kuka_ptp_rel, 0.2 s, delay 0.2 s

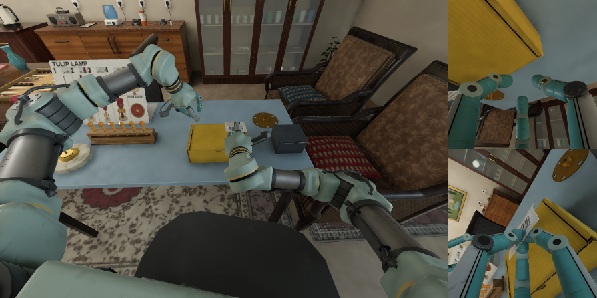R joints 60 13 -83 119 26 -116 -65, 548 36 148, 95 17 -25, -24 -4 -97, 0, tips 0 -7 145, 5 3 145, -5 3 146. L joints 86 42 -77 89 -126 91 109, 620 209 155, 36 -21 -91, 3 98 -21, 31, tips 0 23 147, 20 -12 147, -20 -11 147. Torso joints 264. Base. Head 9 47. Camera 91 4 543, 67 11 -73, 16 -99 -1

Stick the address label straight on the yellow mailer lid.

R: PTP_REL {A1 -0.40, A2 -1.40, A3 -0.28, A4 -2.45, A5 1.81, A6 0.99, A7 -0.33}
R: GRIP(39.3)
L: PTP_REL {A1 0.06, A2 -0.09, A3 -0.04, A4 -0.04, A5 -0.03, A6 0.06, A7 0.03}
